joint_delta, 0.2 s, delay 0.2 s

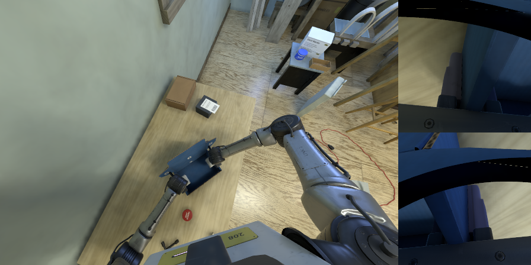R joints 55 29 -119 99 44 -56 73, 322 -132 31, 0 0 -100, 34 -94 0, 11. L joints -7 17 -46 105 6 -89 68, 241 82 31, 0 0 -100, 34 -94 0, 10. Torso joints 512. Base. Camera 214 -14 875, 35 -9 -93, -25 -97 0

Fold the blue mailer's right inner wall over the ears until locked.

R493497499489499509497509 L499499501494503507499510 T499 B500500500
